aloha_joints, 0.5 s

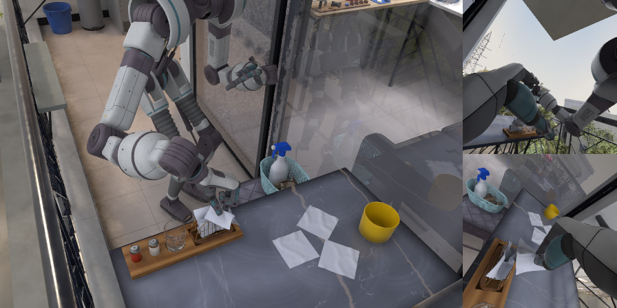R joints 43 48 15 97 74 -90 -53, 664 -547 901, 14 -8 -99, 61 79 3, 0, tips 21 47 154, 25 66 155, 9 56 79. L joints 12 13 -11 137 106 -59 -25, 346 -57 1003, -31 -94 -16, -59 32 -75, 119, tips 21 14 152, 30 -130 154, 6 -130 154. Torso joints 418. Base. Camera 1095 -1163 1767, -42 63 -65, 80 59 5
[0.216, 0.223, -0.191, 2.398, 1.855, -1.031, -0.430, 1.00, 0.021, 0.014, 0.152, 0.030, -0.130, 0.154, 0.006, -0.130, 0.154, 0.750, 0.836, 0.256, 1.693, 1.291, -1.568, -0.925, 0.00, 0.021, 0.047, 0.154, 0.025, 0.066, 0.155, 0.009, 0.056, 0.079, 0.418, 0.000, 0.000, 0.000]

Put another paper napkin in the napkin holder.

[0.214, 0.224, -0.191, 2.399, 1.855, -1.032, -0.432, 1.00, 0.021, 0.013, 0.152, 0.030, -0.130, 0.154, 0.006, -0.130, 0.154, 0.642, 0.811, 0.293, 1.713, 1.339, -1.631, -0.877, 0.00, 0.022, 0.060, 0.150, 0.027, 0.053, 0.151, 0.009, 0.056, 0.079, 0.418, 0.000, 0.000, 0.000]
